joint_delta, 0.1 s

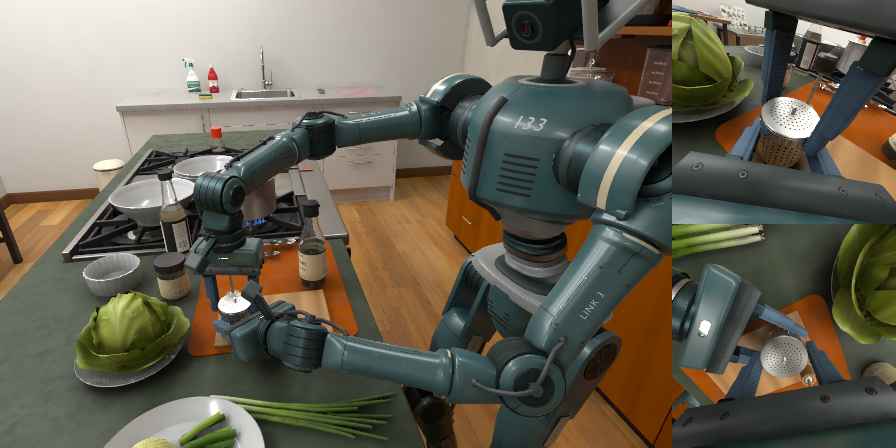R joints 85 12 -90 58 87 -87 160, 579 -76 70, 0 0 -100, 91 -41 0, 59. L joints 36 6 -37 69 -101 43 -58, 581 -82 33, 36 -88 -31, -92 -39 1, 55. Torso joints 464. Base. Camera 628 543 513, -33 -84 -44, -93 37 -1

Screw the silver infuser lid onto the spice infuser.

R500499500496500500502510 L497502500505496496504485 B500500500
